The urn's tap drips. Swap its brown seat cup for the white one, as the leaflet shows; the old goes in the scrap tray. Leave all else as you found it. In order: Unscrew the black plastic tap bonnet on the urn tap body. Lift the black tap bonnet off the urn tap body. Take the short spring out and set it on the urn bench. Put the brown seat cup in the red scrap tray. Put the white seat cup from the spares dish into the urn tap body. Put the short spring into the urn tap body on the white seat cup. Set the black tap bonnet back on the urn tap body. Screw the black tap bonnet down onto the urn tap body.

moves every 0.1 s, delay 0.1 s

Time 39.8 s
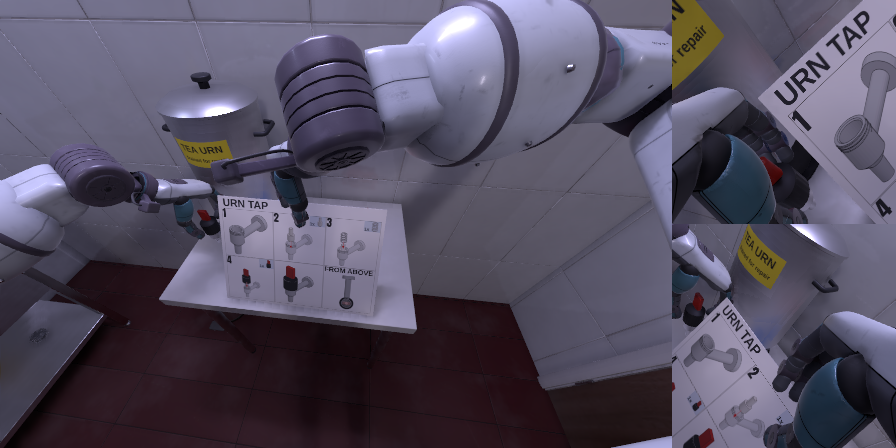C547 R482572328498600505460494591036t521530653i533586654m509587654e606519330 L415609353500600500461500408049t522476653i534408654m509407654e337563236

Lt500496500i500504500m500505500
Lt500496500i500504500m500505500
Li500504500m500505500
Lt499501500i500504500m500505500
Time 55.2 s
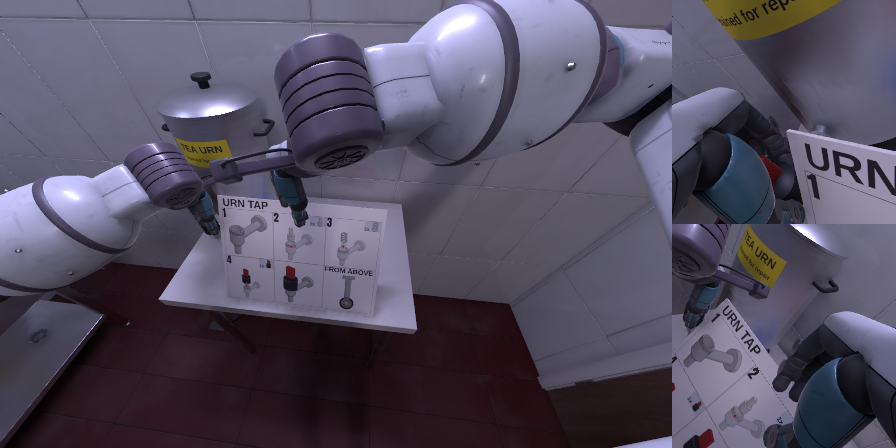C547 R482572328498600505460494591036t521530653i533586654m509587654e606519330 L415608352500600500566500425035t522471653i534416655m508416655e347575256

L499501500500515500500t499501500m500499500
L499501500499532500500t499503500i500498500m500497500e481481470
L499500499499548499500t500506500i499493500m500493500
L499499499500552498500t500506500i499493500e477470457
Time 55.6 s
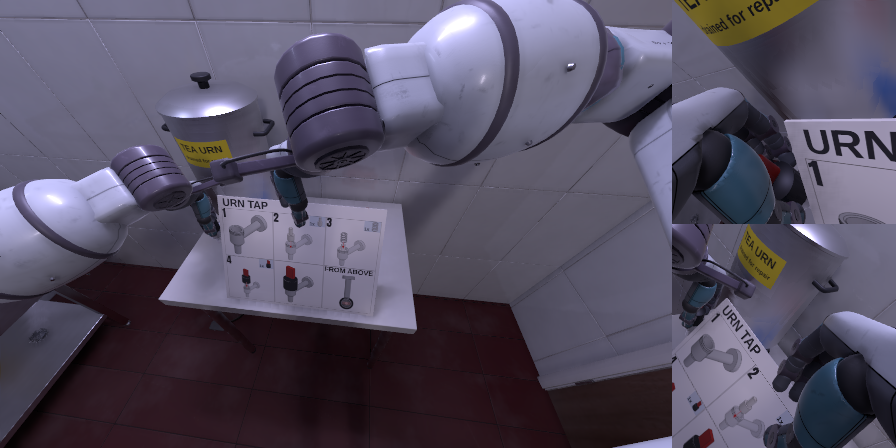C547 R482572328498600505460494591036t521530653i533586654m509587654e606519330 L415608352499600499546500411038t521472653i534415655m508414655e343572250

L499499499501548498500t500503500
L499499500501543498500e489480477
L500500501501538498500t500499500
L499499502500528498500
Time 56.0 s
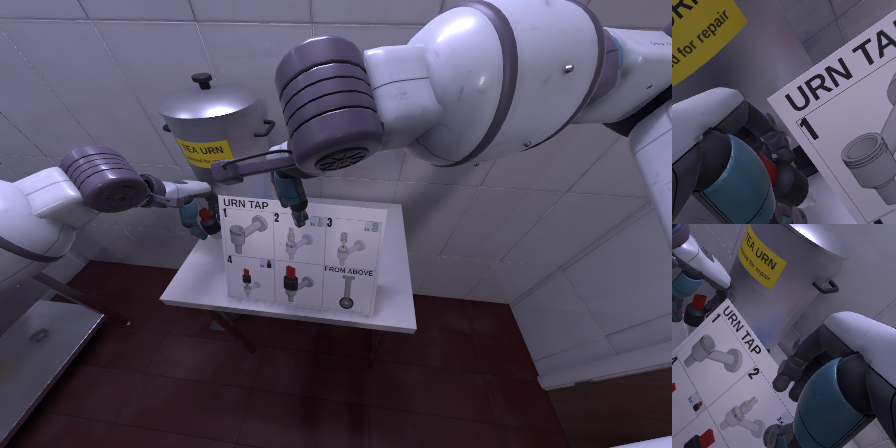C547 R482572328498600505460494591036t521530653i533586654m509587654e606519330 L415609352499600500474499403049t521477653i533408655m508408655e336561237

L499500501500515498500
hold
hold
hold
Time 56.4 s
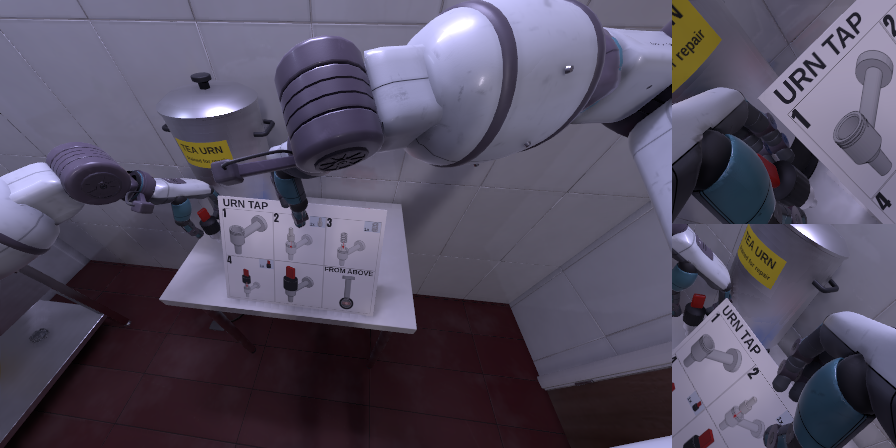C547 R482572328498600505460494591036t521530653i533586654m509587654e606519330 L415608352500600500456500410049t521476653i533408655m508408655e336561236

Lt500498500i500502500m501502500
Lt500495500i500505500m501505500
Lt500495500i500506500m500506500
L500500500500499500500t500495500i500506500m500506500
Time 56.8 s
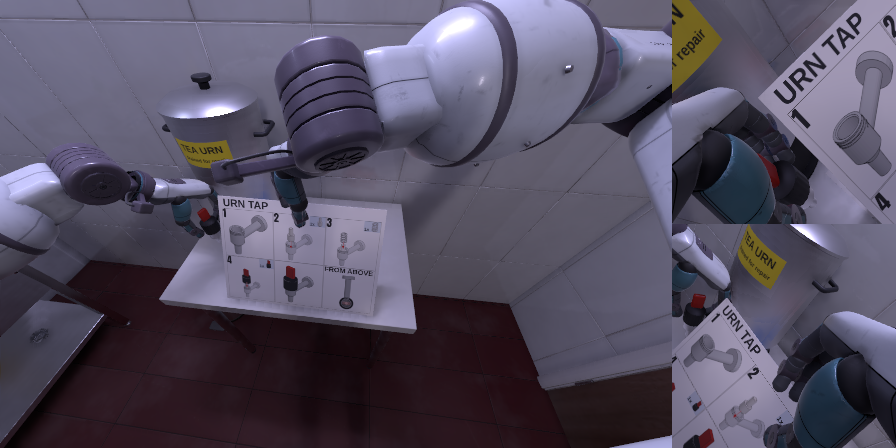C547 R482572328498600505460494591036t521530653i533586654m509587654e606519330 L415608352500600500456500410042t522473653i533411655m509411655e336561236

L500500499500498500500t500496500i500506500m500506500
L500500499500498500500t499500500i500501500m500506500
L500500500500496500500t500499499i500502499m500502499
L500500500500492500500t501491498i499506498m500504497
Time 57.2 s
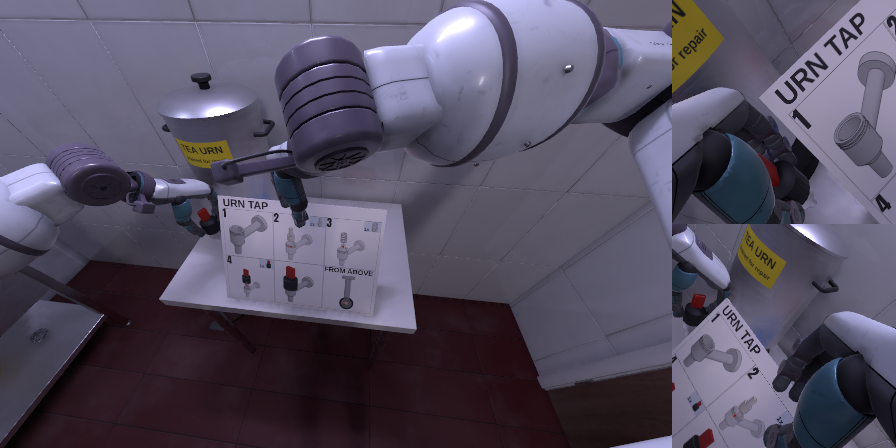C547 R482572328498600505460494591036t521530653i533586654m509587654e606519330 L415608352500600500458500409036t521471654i534414655m509416656e336561235

L500500499500479501500t502483496i499510497m500508496
L501499499500466501500t502484497m499507498
L501499499500456501500i499509498m499507498
L501498500500451501500t502483496i499510498m499509497
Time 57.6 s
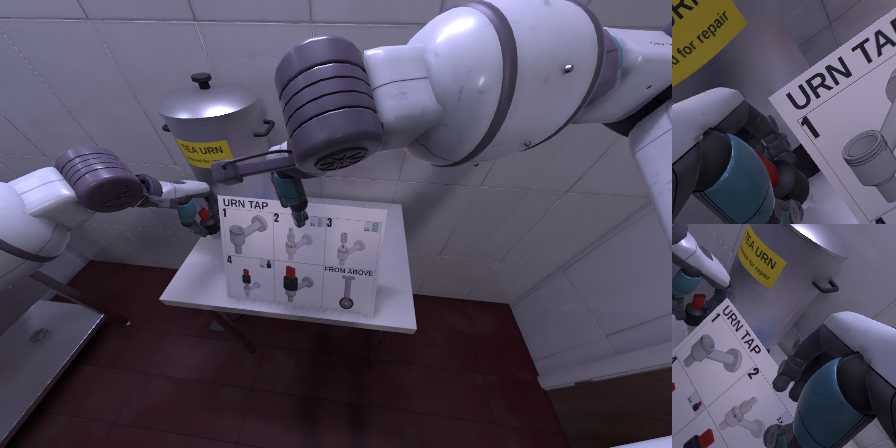C547 R482572328498600505460494591036t521530653i533586654m509587654e606519330 L415608352500600500491500400033t521469653i534416654m509416654e337562237

L501498500500446501500t503481495i498512497m500510496
L501497500500443502500t503480495
L501497500500457502500
L501497500500479502500m499509497
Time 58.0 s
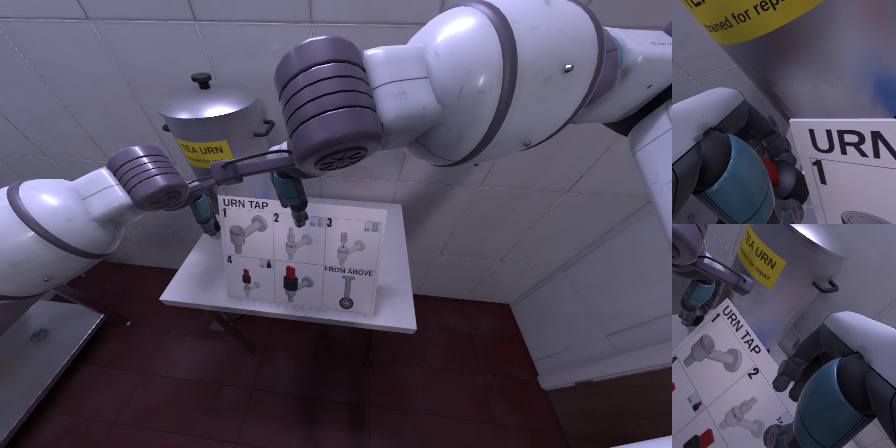C547 R482572328498600505460494591036t521530653i533586654m509587654e606519330 L415608352502600500561499421033t521469653i534416654m509417654e344572251

hold
hold
L500497500
Lt502487497i499507498m500506498
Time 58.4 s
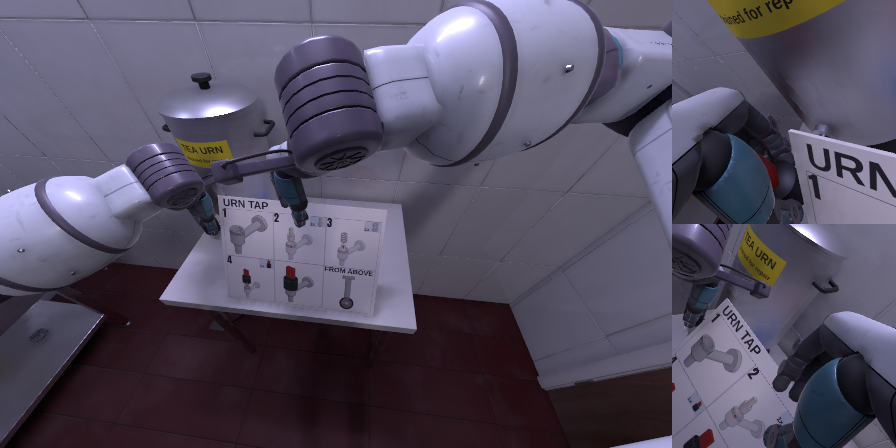C547 R482572328498600505460494591036t521530653i533586654m509587654e606519330 L415608352500600500568500427032t521469653i534416654m508417654e348575257

L500498500500501500500t500497500i500502500m500501500
L500499500500502500500t500501500i500499500m500499500
L500500499500504500500
L500501499500506500500i500499500m500499500
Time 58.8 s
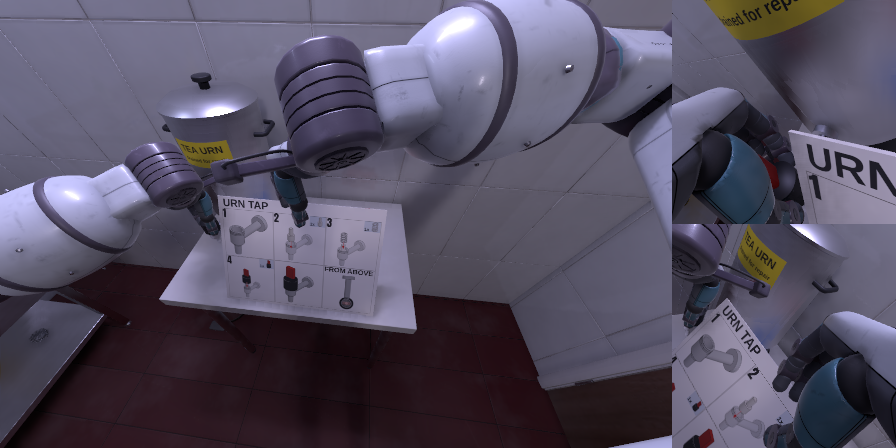C547 R482572328498600505460494591036t521530653i533586654m509587654e606519330 L415608352500600500566500425036t521471653i534414655m508416655e347575256

L500501499500510500500t500500499i500499500m500499500
L500501500500518500500t500503500i500497500m500496500e489489484
L500501500500534500500t500507500i500493500m500491500
L499500499500547499500t500505501i500495500
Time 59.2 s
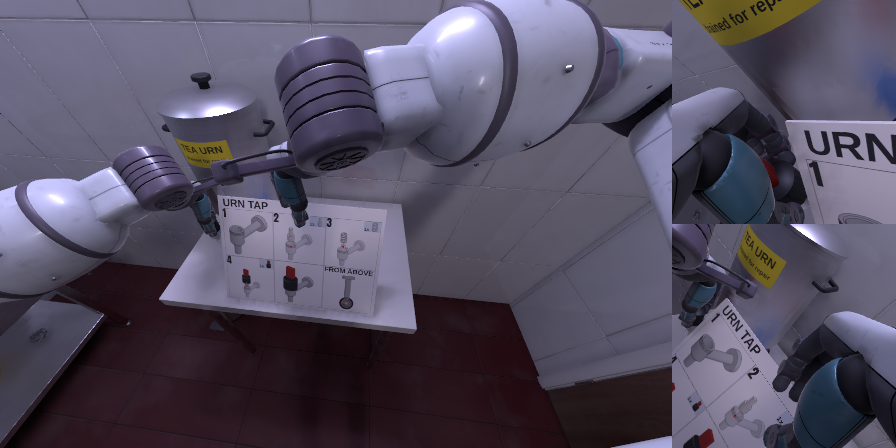C547 R482572328498600505460494591036t521530653i533586654m509587654e606519330 L415608352499600500551500414040t521473653i534412655m508413655e345573252

L498499499500550498500m501496500e478471459
L498499499500547498500m501500500
L499499501500543498500
L500500502500537498500e494487488
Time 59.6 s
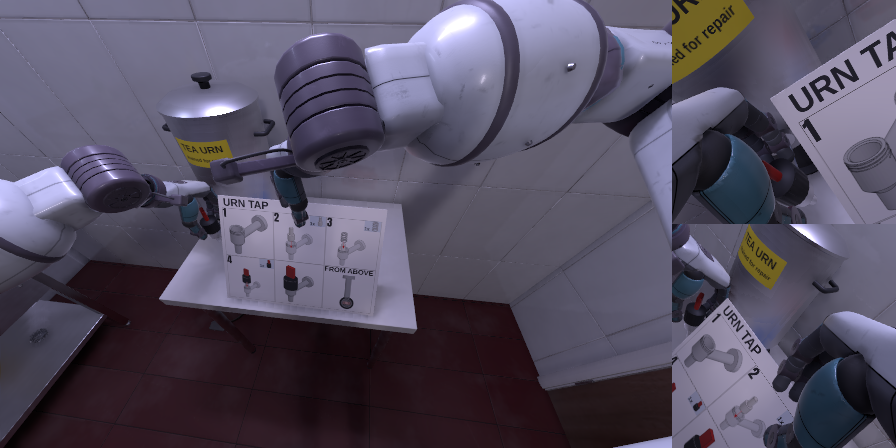C547 R482572328498600505460494591036t521530653i533586654m509587654e606519330 L415608352499600499486499401049t521477654i534408655m509407655e337563239

L500500502501527498500
L499500500501514498500
hold
hold
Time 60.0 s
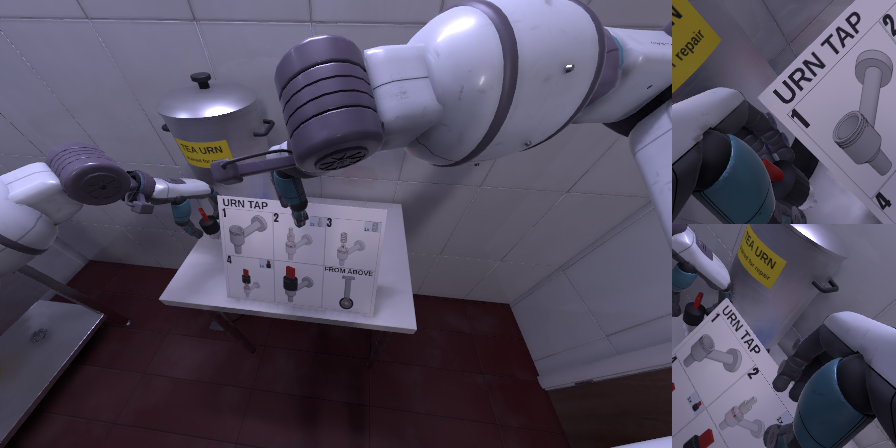C547 R482572328498600505460494591036t521530653i533586654m509587654e606519330 L415608352500600500456500410049t521477654i534408655m509408655e336560235

hold
Lt501497500i500502500m500502500
L500500501499499500500t501493500i500505500m500505500
L500500500i500506500m500505500
Lt500494500i500506500m500505500
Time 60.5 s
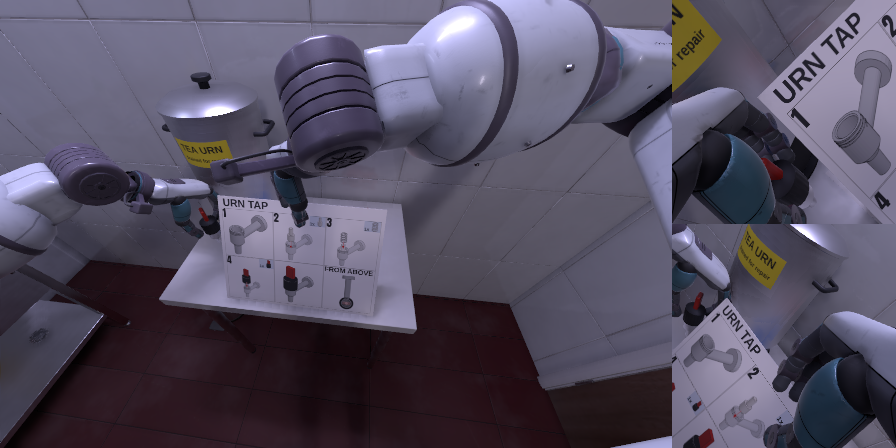C547 R482572328498600505460494591036t521530653i533586654m509587654e606519330 L415608352500600500456500410044t521474654i534410655m509410655e336560235

L500500500500499500500t500495500i500506500m500505500
L500500500500498500500t500499500i500501500m500505500
L500500500500496500500t500496498i499503499m500502499
L500500500500491500500t501487497i499506498m499504498
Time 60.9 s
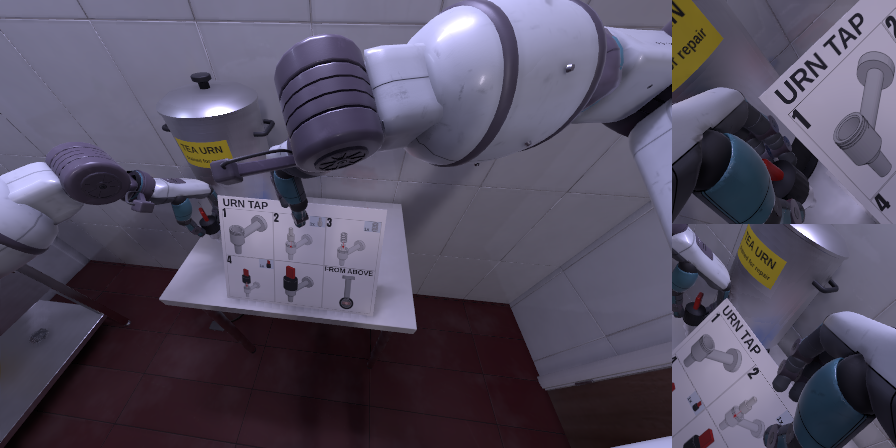C547 R482572328498600505460494591036t521530653i533586654m509587654e606519330 L415608352500600500458500409035t522470654i534414655m509415655e336560236

L500500499500479501500t501483496i499509498m499506497
L500499499500466501500
L501498500500456501500t502484496m500507498
L501498500500451501500t503482496i498510498m500508498
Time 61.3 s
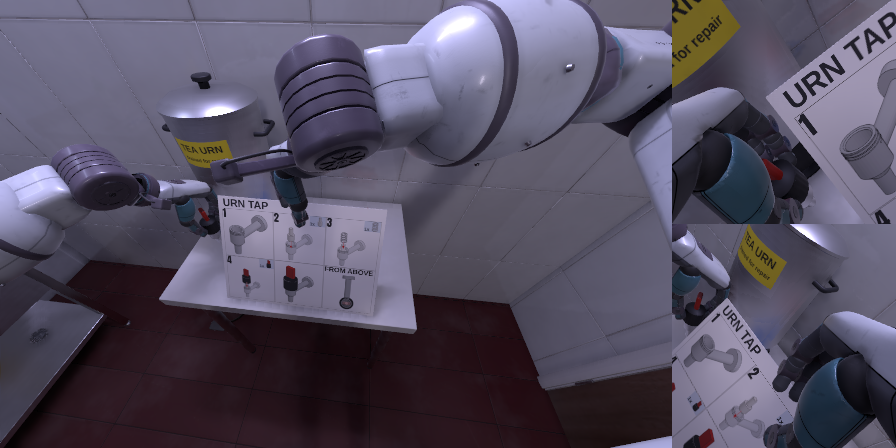C547 R482572328498600505460494591036t521530653i533586654m509587654e606519330 L415608352500600499484499401033t521468653i534415655m509415654e337561237

L501497500500446502500t503480495i498512497m500509497
L501497500500444502500t503479494
L501496500500457502500
L501496500500479502500
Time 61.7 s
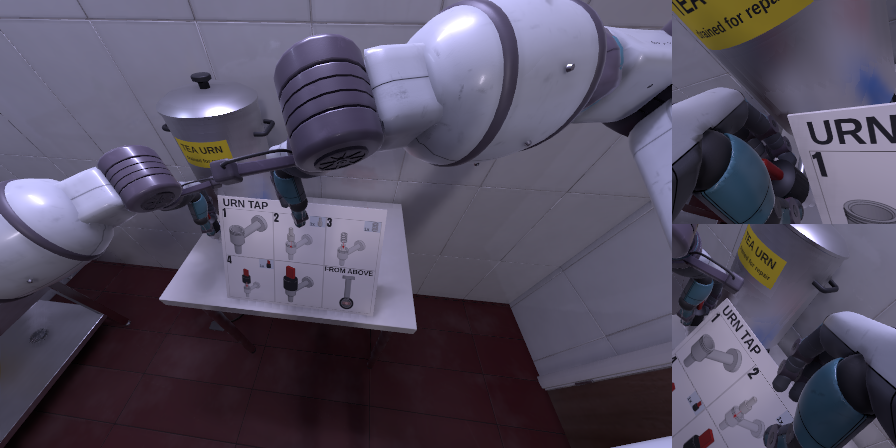C547 R482572328498600505460494591036t521530653i533586654m509587654e606519330 L415608352502600500553499415032t521468653i534415655m509416654e344571251

hold
hold
L499497500
Lt502486497i499507498m500506498
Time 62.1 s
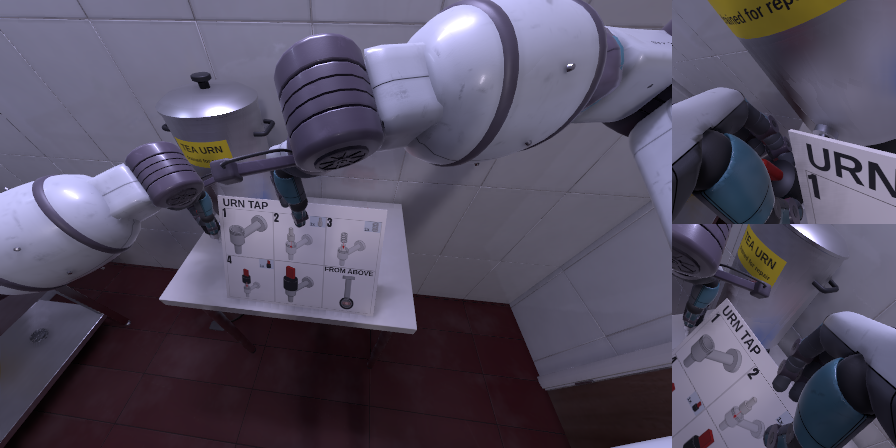C547 R482572328498600505460494591036t521530653i533586654m509587654e606519330 L415608352501600500568500427032t521468653i534415655m509416654e347574257

L500498501500501501500t500497500i500502500m500501500
L500499501500502500500t499500500i500499500m500499500
L500500501500504500500t500500499
L500501500499506500500i500499500m500499500
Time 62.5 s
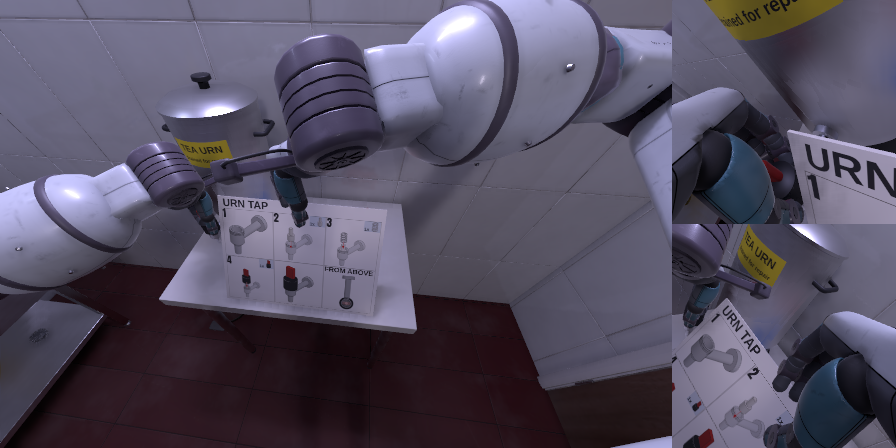C547 R482572328498600505460494591036t521530653i533586654m509587654e606519330 L415608352500600500567500426035t520470654i534415655m509415655e347574257

L500501500499510500500t500499500i500498500m500498500
L500501500500518499500t500502500i500496500m500496500
L499501500500534499500t500506500i500494500m500492500
L499501499500547499500t500507500m500495500
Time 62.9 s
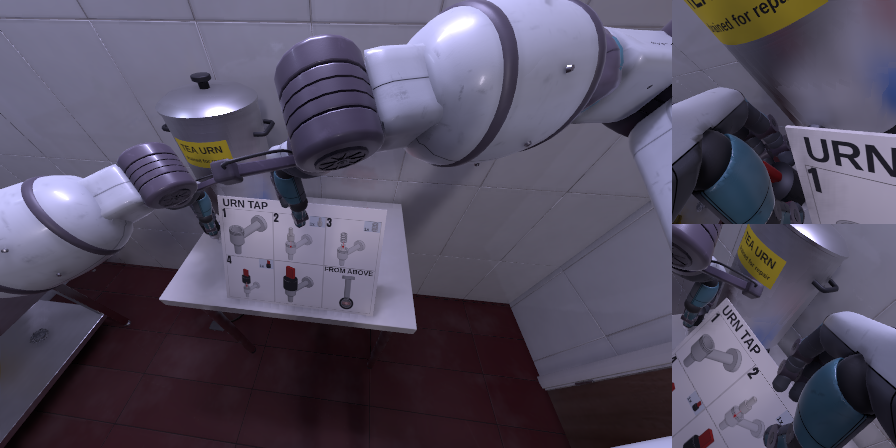C547 R482572328498600505460494591036t521530653i533586654m509587654e606519330 L415608352500600499555500417039t521472653i534412655m509413654e345572253

L498499499500551499500t501504500e478471460
L499499499500548498500t501501500i499499500
L499499500501543498500t500499500e489479478
L500500501501537497500t500499500
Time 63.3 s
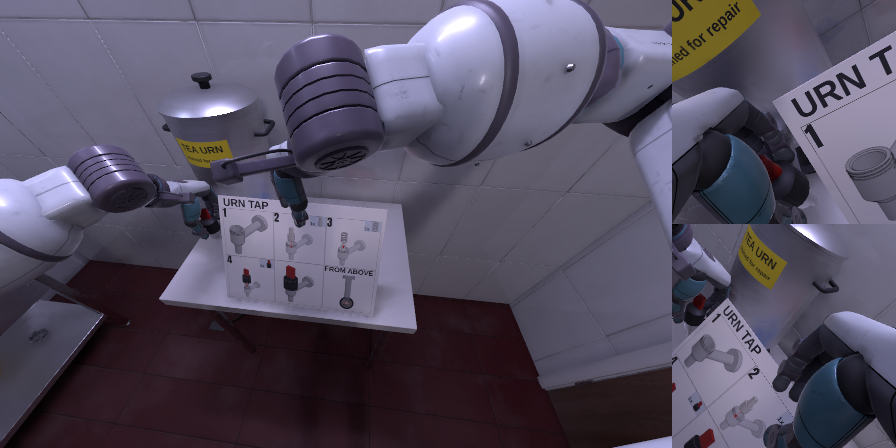C547 R482572328498600505460494591036t521530653i533586654m509587654e606519330 L415608352498600499486499401049t521477653i534408655m509407654e337561238

L500499501500527498500
L500499500500514498500
L500500500
hold
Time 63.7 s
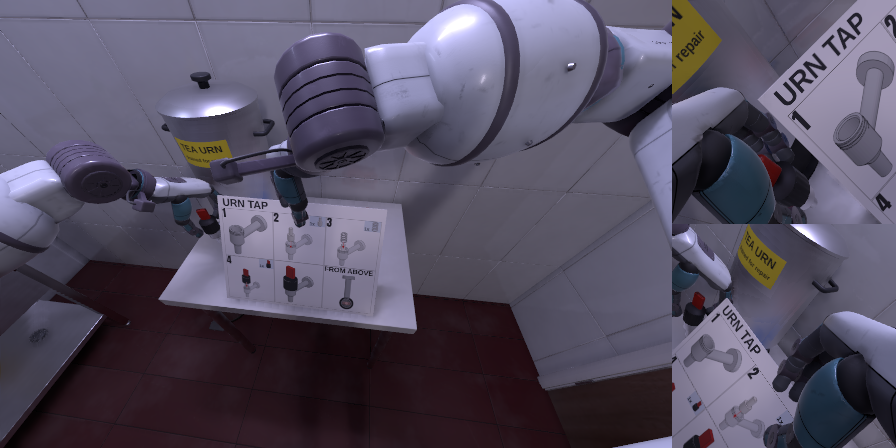C547 R482572328498600505460494591036t521530653i533586654m509587654e606519330 L415608352499600500456500410049t521476653i533408655m509407654e336560236

hold
Lt500499500i500502500m500501500
L500500500500499500500t500495500i500506500m500505500
hold
L500500499500499500500t500495500i500506500m500505500
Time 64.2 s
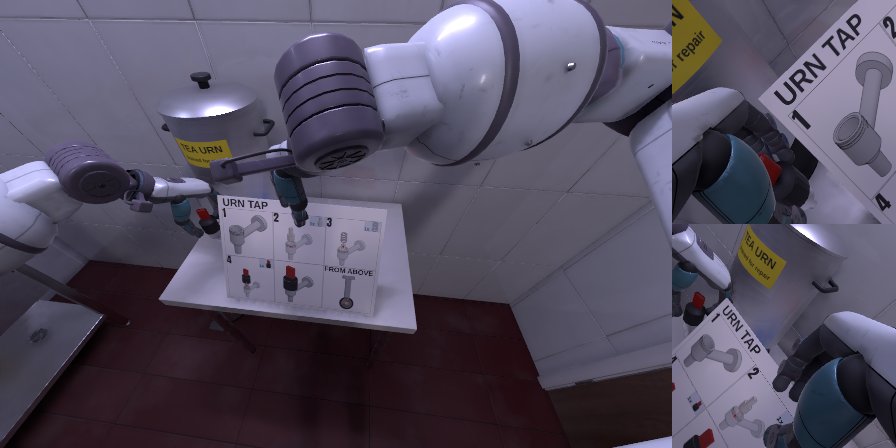C547 R482572328498600505460494591036t521530653i533586654m509587654e606519330 L415608352500600500456500410043t522474653i533411655m509410654e336560236

L500500500500499500500t500496500i500506500m500505500
L500500500500498500500t500496500i500506500m500505500
L500500500500496500500t500501500i500501500m500505500
L500500500500491500500t500499500i500503499m500501500
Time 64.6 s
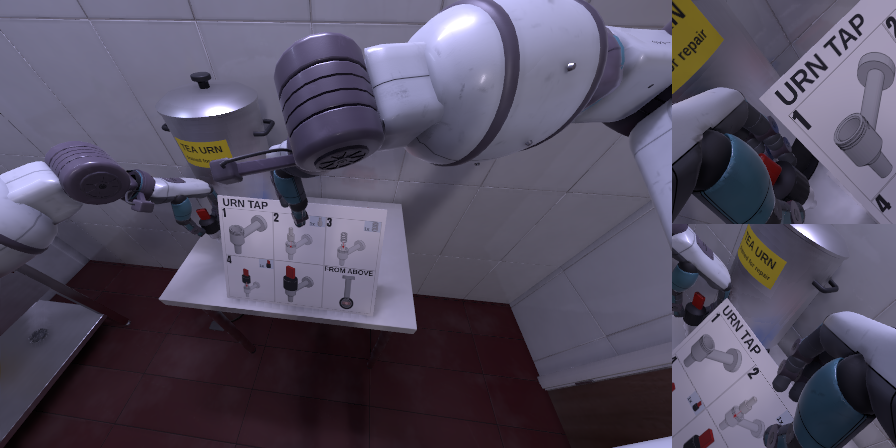C547 R482572328498600505460494591036t521530653i533586654m509587654e606519330 L415608352500600500458500409035t521471654i534416655m509416655e336560236

L500500499499479501500t501491498i499506498m500503498
L501500499499466501500t502482496i499510497m500507497
L501499499500456501500t502480495i499511497m499509497
L501498500501451501500t503479495i498513497m499510497
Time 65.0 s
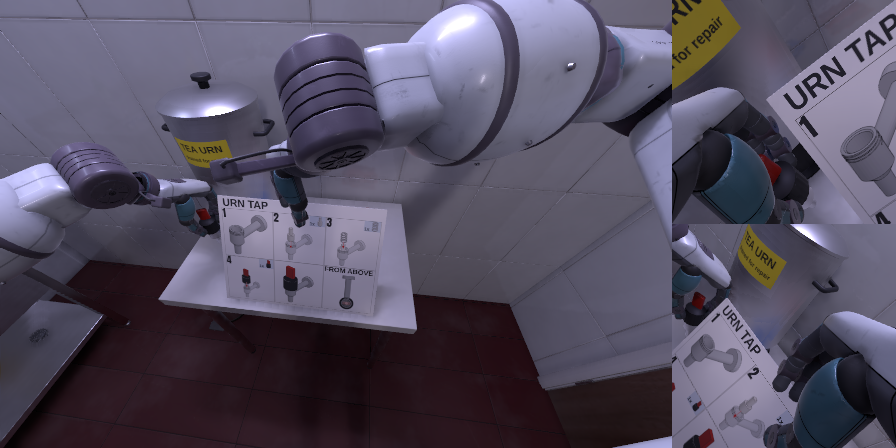C547 R482572328498600505460494591036t521530653i533586654m509587654e606519330 L415608352500600499484499401033t521469653i534416655m509416654e337561237

L501498500501446502500t503480495
L501497500500443502500
L501497500500457502500
L501497500500479502500
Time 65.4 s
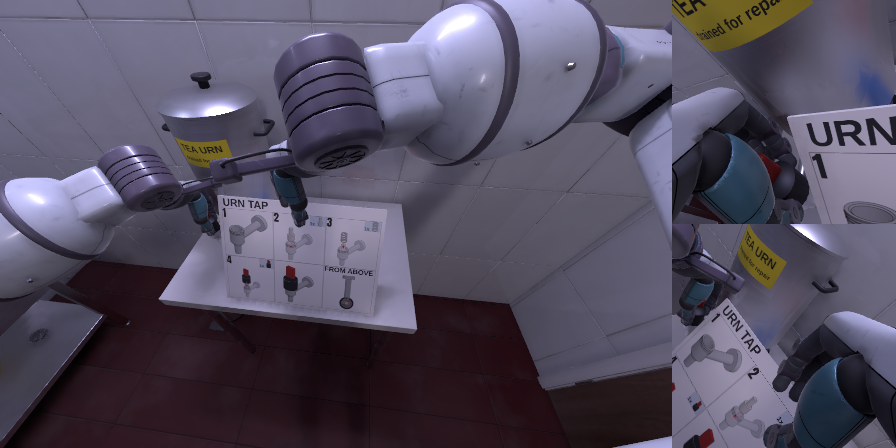C547 R482572328498600505460494591036t521530653i533586654m509587654e606519330 L415608352501600500553499415032t521469653i534417655m509417654e344571251

hold
hold
hold
L500498500499501500500t502486497i499508498m500506498
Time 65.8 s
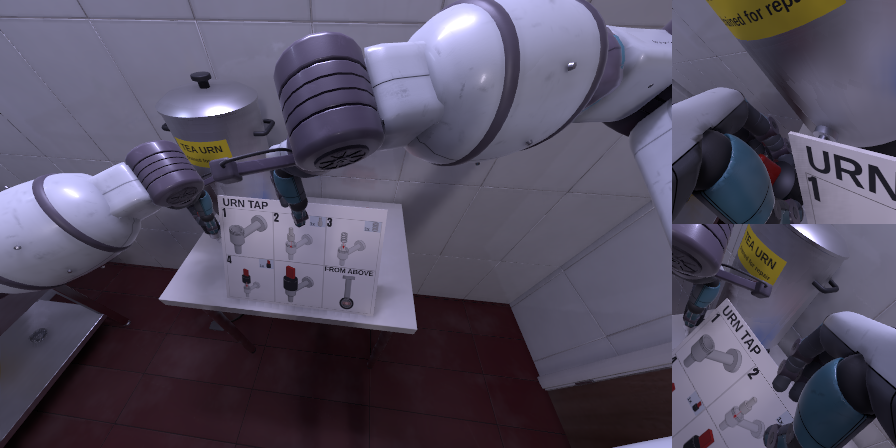C547 R482572328498600505460494591036t521530653i533586654m509587654e606519330 L415607352500600500568500427032t521469653i534417655m509417654e347574257

L500499499500502500500t500497500i500502500m500501500
L500500498500503500500t500501500i500499500m500499500
L500501498500505500500
L500501499500509500500t500501500i500500499m500499500
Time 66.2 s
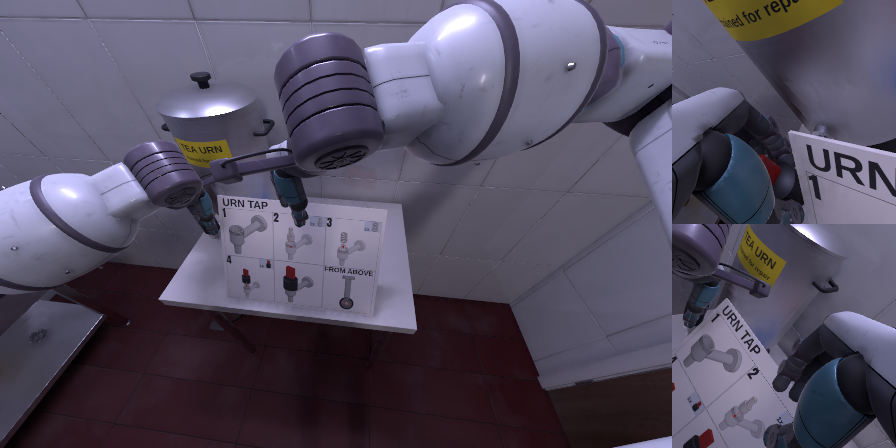C547 R482572328498600505460494591036t521530653i533586654m509587654e606519330 L415607352500600500566500425035t521470653i534415655m509416655e347573256

L500501499500515500500i500500499
L499501500499531500500t499504500i500497500m500496500e482482471
L499501500499546499500t500507500i499492500m500492500
L498499500500551498500t500505500m500492499
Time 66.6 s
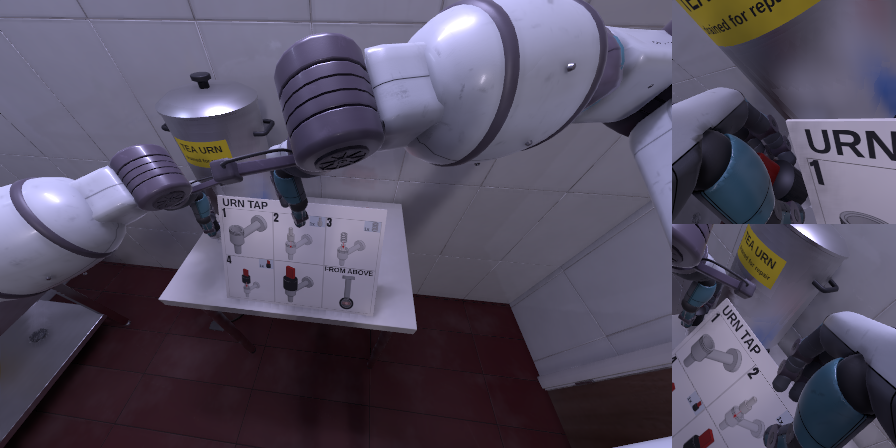C547 R482572328498600505460494591036t521530653i533586654m509587654e606519330 L415608352499600499547499412038t521472653i534413655m509414655e343570250

L499499499501548497500i500496500m500496500e483474465
L499499501501543498500
L499499502501538498500t500499500i500501500m500501500
L500500502500530498500
